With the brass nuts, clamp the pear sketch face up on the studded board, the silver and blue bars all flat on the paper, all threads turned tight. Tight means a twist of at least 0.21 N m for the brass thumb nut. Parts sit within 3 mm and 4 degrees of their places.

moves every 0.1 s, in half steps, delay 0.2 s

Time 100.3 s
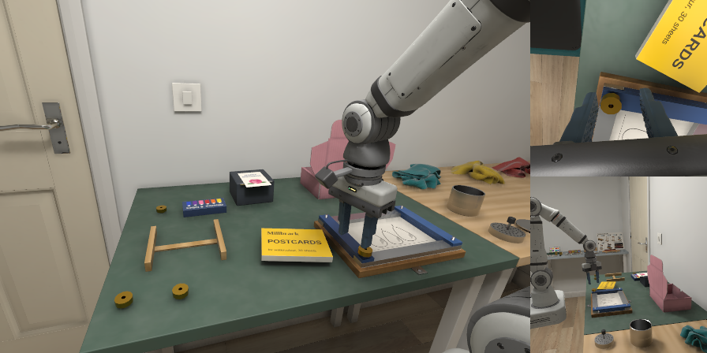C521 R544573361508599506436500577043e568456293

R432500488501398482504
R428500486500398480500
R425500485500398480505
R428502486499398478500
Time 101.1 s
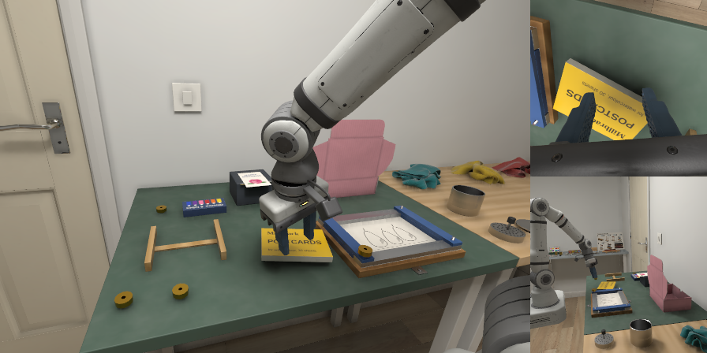C521 R515573356515595527423528442048e562456297

R425502483501402467503
R424502481502402466500
R422502478502402466500
R421502481504402465500
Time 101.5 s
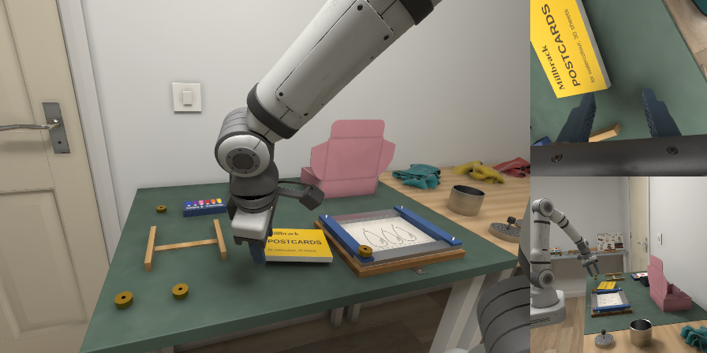C521 R499573353513592537488539409048e554457300

R424502481505404462500
R427502481508406460500
R430502482511408457500
R435502483513412456500
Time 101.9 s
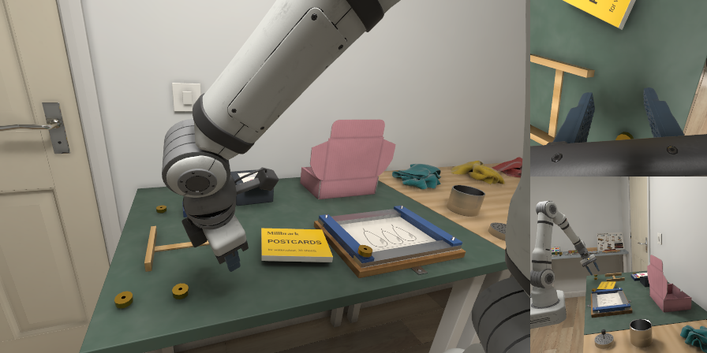C521 R483573349508588547560534427051e544459300

R439502485512416459500
R448506486513428463500
R457510489512442469500
R473520497507464480500
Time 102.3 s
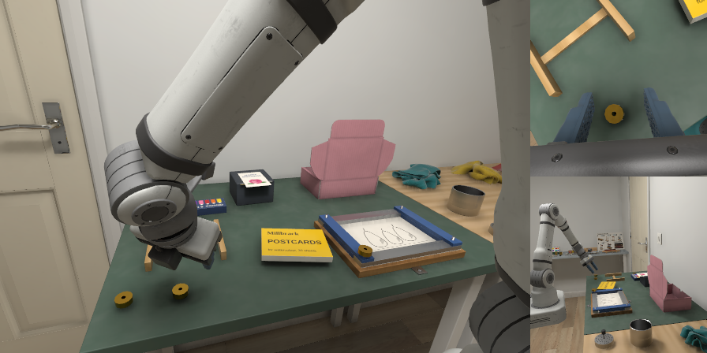C521 R469574345501582557598512482051e535462299

R488524504503482490500
R495518504
hold
hold
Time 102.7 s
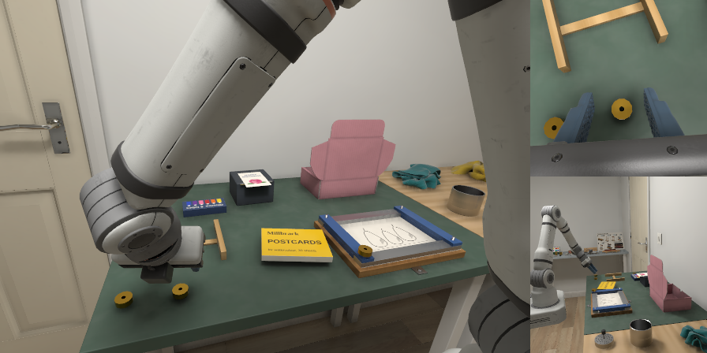C521 R464578345498579561600499505051e528464299

hold
R503516500
R506532501
R504542502500498500500
R504544502
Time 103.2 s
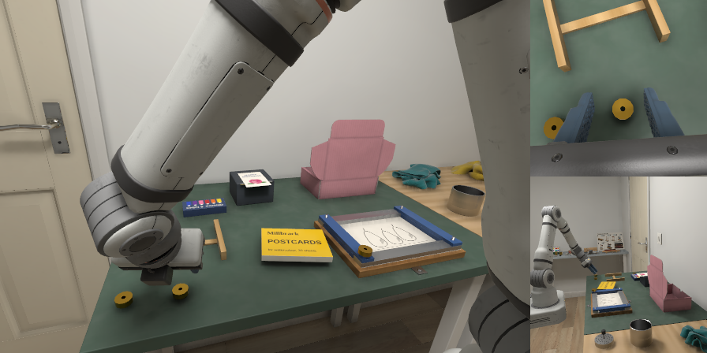C521 R464579345497579561600499505051e527465299

R504540502
R500532500
R502516499
hold
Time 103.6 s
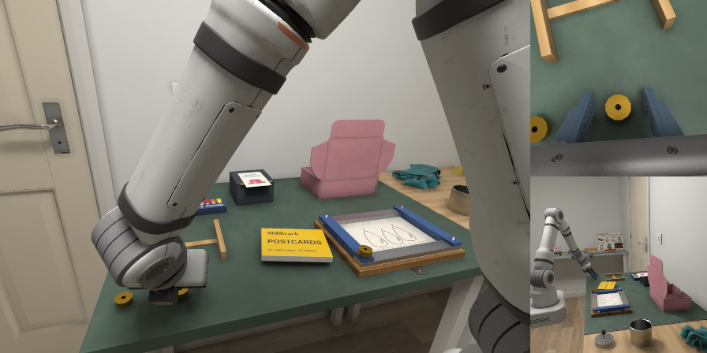C521 R465588346497579561600499506051e521468300

R500500500
R500500500500500500460
R500500500500500500460
R500500500500500500460
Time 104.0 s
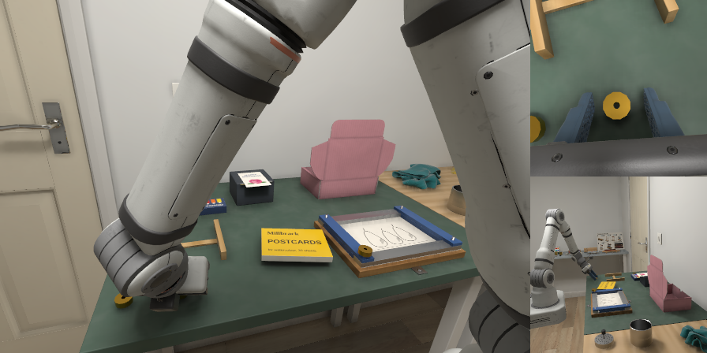C521 R465590345497579561600500506051e520469300

R500500500500500500461
hold
hold
hold
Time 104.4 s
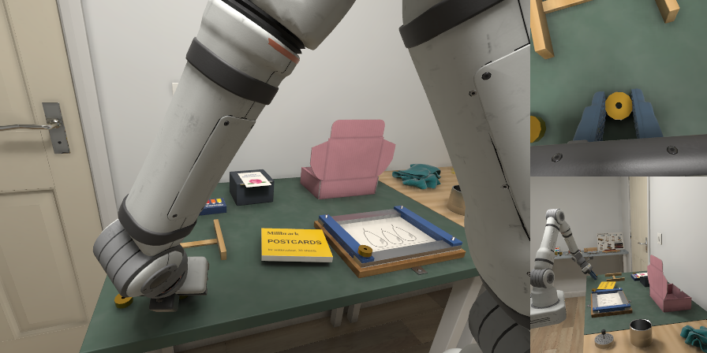C521 R465591345497579561600499506026e519469300

hold
R501480502
R506462505500502500500
R529456519500508500500
R555462534500512500500
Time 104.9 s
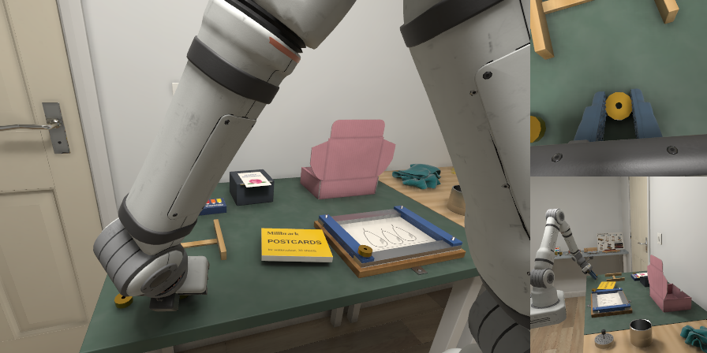C521 R465589346497579561600499506025e521468300

R576468546500518500500
R589470554500520500500
R594476558500522497500
R598478557500522497500
